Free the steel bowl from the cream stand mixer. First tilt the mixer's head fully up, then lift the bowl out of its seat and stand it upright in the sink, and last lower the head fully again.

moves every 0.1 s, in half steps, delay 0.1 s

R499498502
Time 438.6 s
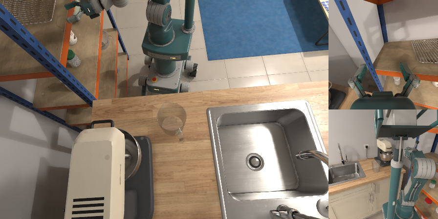C569 R401621389406506465466514593070

B503499505
B509496519
B518493537
B525490552
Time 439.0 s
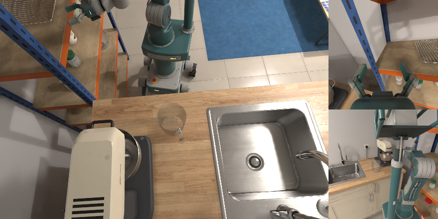C569 R404621379410506458459513590070

B529488560
B529488561
B527490556
B521492545
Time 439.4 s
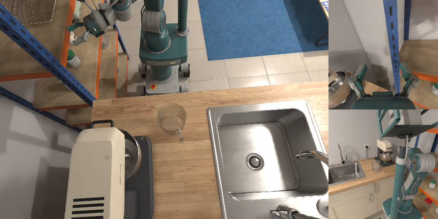C569 R413622356418507443444514582070

B513495528
B505498511
hold
hold
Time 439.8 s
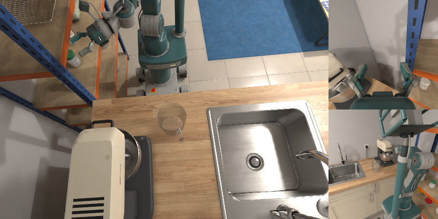C569 R416622353420507440441514580070

hold
hold
hold
R499496490498500495462
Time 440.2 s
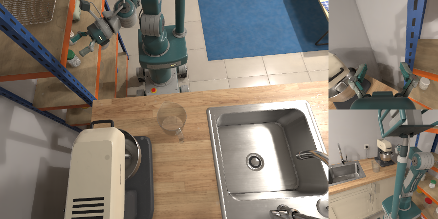C569 R416621353420507440441514580070

R499496477496500486500
R503496461495500477500
R507496449494500469500
R510498444491498466500
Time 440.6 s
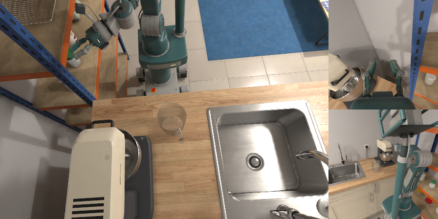C569 R417621345422517440445525579032

R513500443491496463500
R517500448491496463500
R521498454491494463500
R522498460490492465500
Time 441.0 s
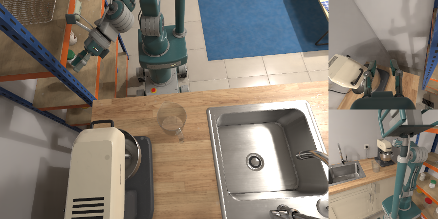C569 R421622333431534436452545575032

R524498465490492465500
R524498472490492465500
R522500480490492465500
R522500489489490466500
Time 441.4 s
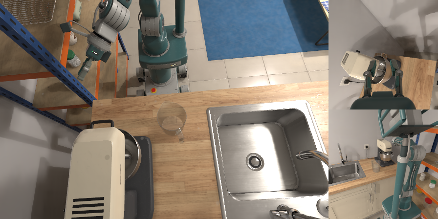C569 R427622326448547428464564568032

R522502494489490466500
R521508495489490466500
R519516490488490464500
R518522480488490464500
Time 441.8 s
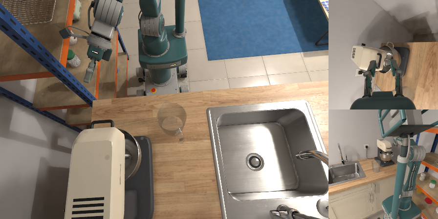C569 R432624324465551422476576560032

R516528467490490465500
R510536453491492467500
R504540443491496470500
R498536449493498480500
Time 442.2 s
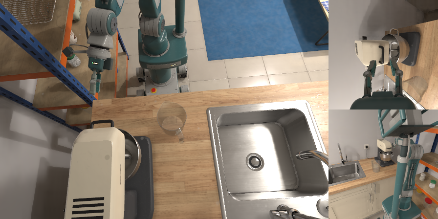C569 R434633313483552416494584554032

R495524463496500491500
R496510482
hold
hold
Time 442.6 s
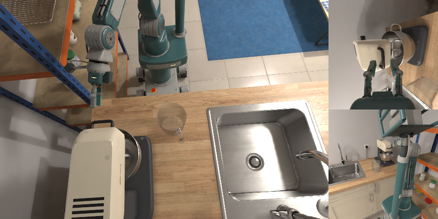C569 R434636309484551416496585553032

hold
hold
R501496503
R500494504
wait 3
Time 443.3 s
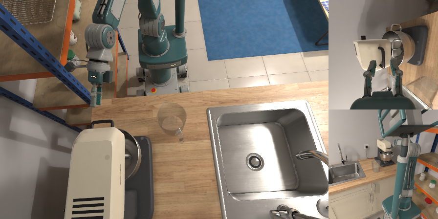C569 R434635309484551416496585553032

R508504489501498498500
R517512473
R519522458
R514526450
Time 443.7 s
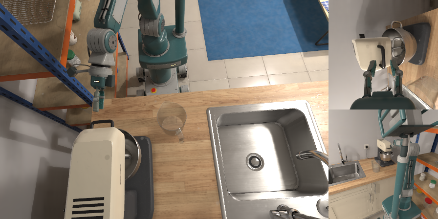C569 R437639302485552416496585553032

R505524457
R498516471
R498506487
R499500497
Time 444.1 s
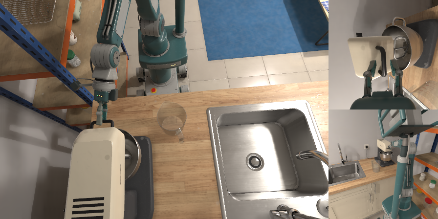C569 R437643297485552416496585553032

hold
hold
R498496504500498500468
hold
hold
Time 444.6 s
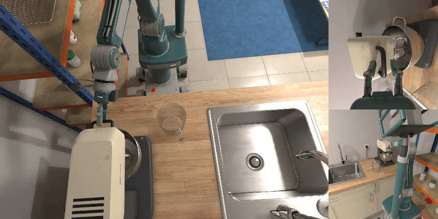C569 R437643297486552416495585553019

hold
hold
R500494500498502499500
R499486497
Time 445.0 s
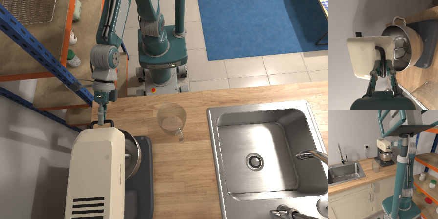C569 R437643297486552416495585553011

R500468496495502497500
R501440487490500497500
R501414478485502499500
R502402467482502499500
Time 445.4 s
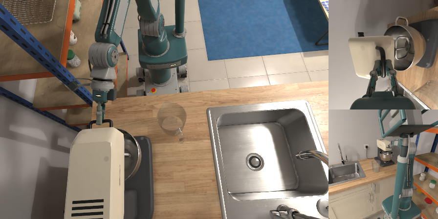C569 R437636295486550414495586551011

R502402460481502497500
R503406454481502497500
R503408449480502498500
R503412445482500499500
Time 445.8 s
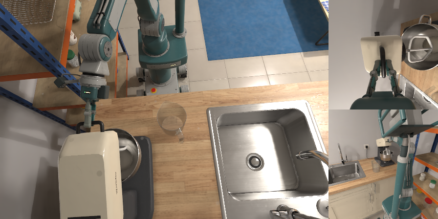C569 R438615285486539409497592539011

R504414438482500499500
R504420434482500499500
R504426431482500499500
R504436434484500500500
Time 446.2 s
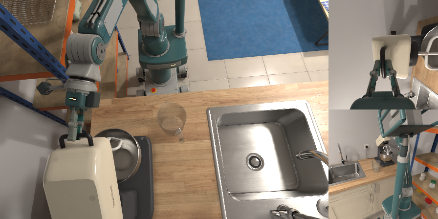C569 R439601272486530406498595531011

R502446442484498500500
R502458455487498499500
R500470470
R500480484495500502500
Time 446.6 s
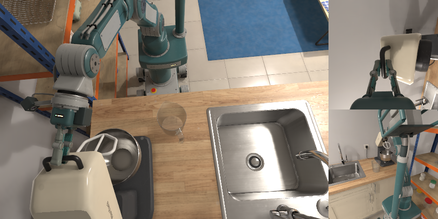C569 R440592261486523404499597523011

R500488491
hold
hold
R499498502500500500500
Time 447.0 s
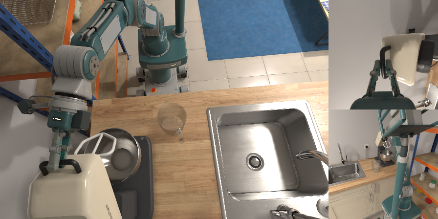C569 R440591260486522403499597522010

hold
hold
hold
R499496502
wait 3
R499496502500500500521
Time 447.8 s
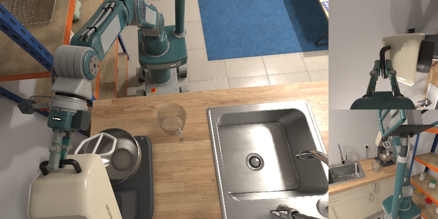C569 R440591260486522404500597523010

hold
hold
hold
R501498507
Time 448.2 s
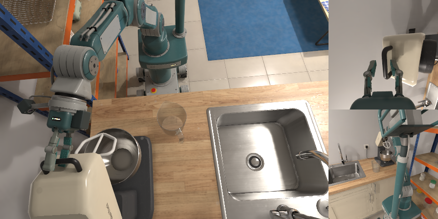C569 R440591260486522404500597522032

R504490518496498503500
R506484535
R507488563504496505500
R507496586511494508500
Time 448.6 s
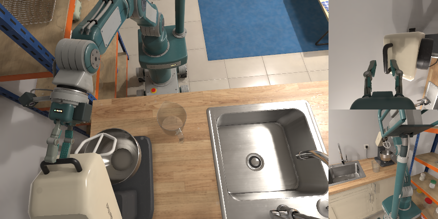C569 R441589267487522403497597522032

R505506591518492512500
R501520585525488516500
R497528576529486518500
R493532567531486519500
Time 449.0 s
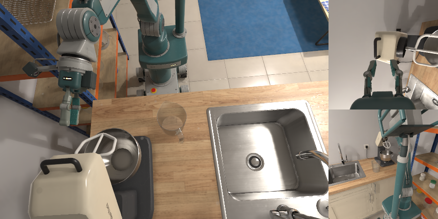C569 R441594287492538408481590539032

R489540558531486519500
R486544554529486518500
R482548549529488518500
R480552544528488520500
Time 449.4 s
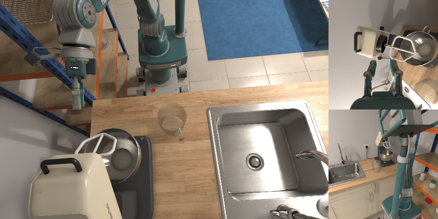C569 R438605298494556417464576554032

R480558537528486520500
R478560531529486518500
R479566522529488518500
R478568515528488520500
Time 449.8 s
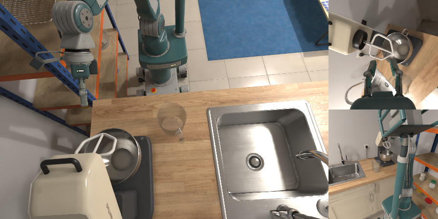C569 R434620304492571430448557563032

R477568508528486520500
R479570500529486518500
R482572492529488518500
R482572488528488520500
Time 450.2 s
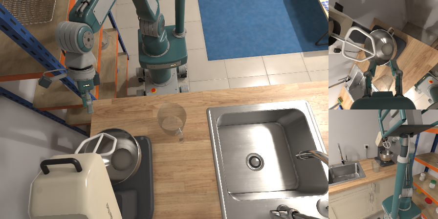C569 R430634303488581443436537567032

R482572483528486520500
R483574477526486519500
R483578472525488516500
R483572472522490514500
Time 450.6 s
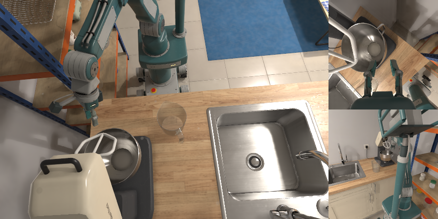C569 R426653297480590461425511565032

R486556479515494510500
R492536486506498506500
R496514495
R500502500
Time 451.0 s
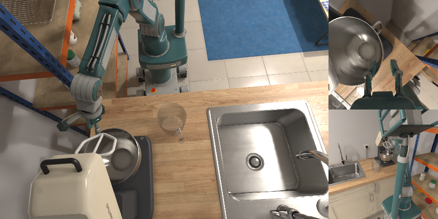C569 R424660294477591465423505564032

hold
hold
R496510495
R491524488
R486540483
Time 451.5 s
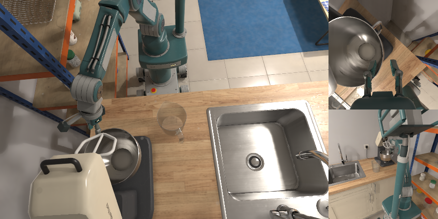C569 R423663292477591465423505564032

R486548481
R488544484
R491528491
R495512497
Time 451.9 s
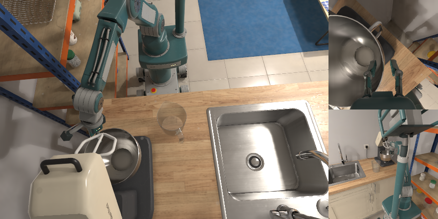C569 R421672289477591465423505564032

hold
hold
R501496503500498500469
hold
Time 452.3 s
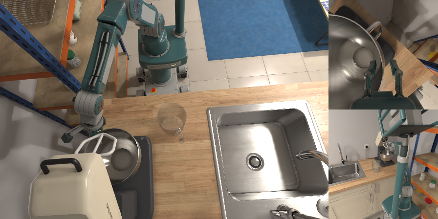C569 R421673288477591464423505563028

R499496502
hold
hold
hold
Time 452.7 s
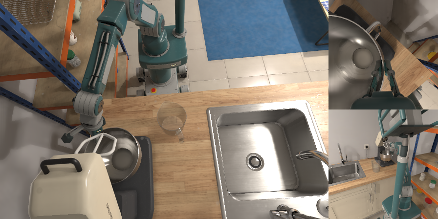C569 R420673288477591465423504563005

R501492503
R501480503
R501464510
R504450534
R507444561495498497500
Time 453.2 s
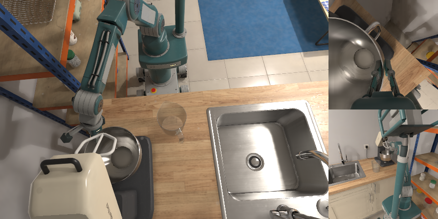C569 R421668291476591466422504563006

R512452586496496495500
R513466601497494496500
R516472604499494497500
R517470605499494497500
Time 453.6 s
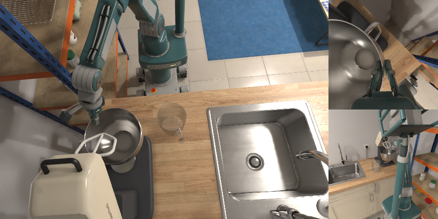C569 R423662308478590464420505560006

R521464603499494497500
R525456596499496497500
R533442585499496497500
R543430571497496496500
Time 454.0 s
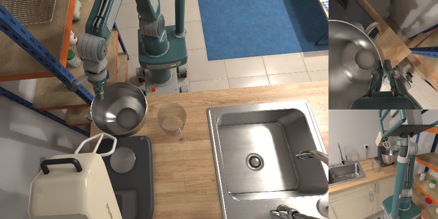C569 R427654330479591463418504557006

R557424554497496496500
R568424538499496497500
R581430524498496499500
R592442516497496496500
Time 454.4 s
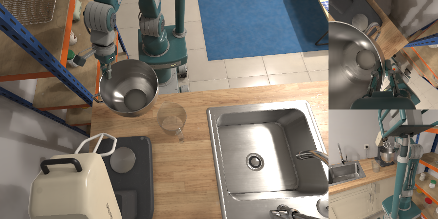C569 R440639341480591463416504554007

R600454509497494496500
R603462504497494496500
R605472500497494496500
R607482497498492495500
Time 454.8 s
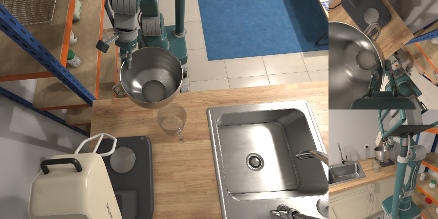C569 R462631343481590462414504551007

R608492491498490495500
R606498485497490496500
R603508479497490496500
R600518471498490495500
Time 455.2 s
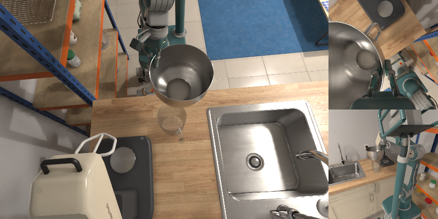C569 R487631340484590460410504544007

R597530464500488496500
R590536460499488497500
R584544455497488496500
R579550452498486495500
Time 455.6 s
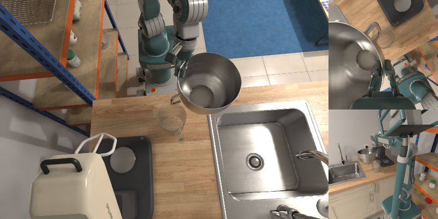C569 R505639333487591460407504538007

R574554449498486495500
R569556449497486496500
R567560448497486496500
R563562448497488496500
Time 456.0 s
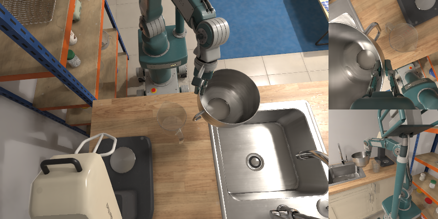C569 R521652322491591458404504528007

R563564448500488496500
R562564450500486496500
R562566450497486496500
R561568451497488496500
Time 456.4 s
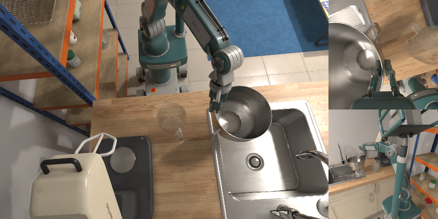C569 R535667311495591458402504519007

R562570454500488496500
R562570454498488495500
R561570456497488496500
R560572458499488497500
